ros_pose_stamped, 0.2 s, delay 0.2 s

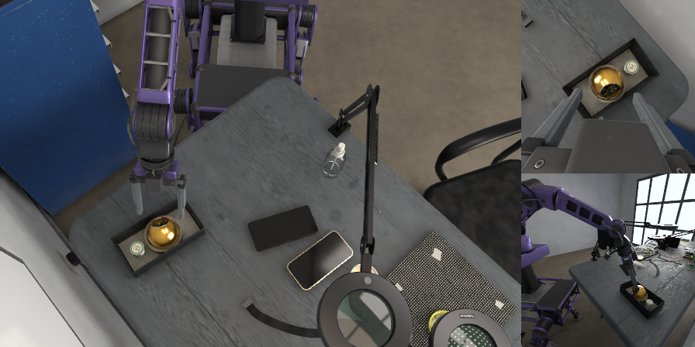R 749 -162 114, 37 -3 -93, -4 -100 1, 80. Camera 1091 14 1064, -43 4 -90, -4 100 6
pose: {position: {x: 0.7490, y: -0.1617, z: 0.1143}, orientation: {x: 0.982, y: -0.018, z: 0.190, w: 0.011}}
gripper: {position: 0.0800}

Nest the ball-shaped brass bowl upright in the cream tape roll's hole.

pose: {position: {x: 0.7226, y: -0.1605, z: 0.1470}, orientation: {x: 0.985, y: -0.019, z: 0.172, w: 0.008}}
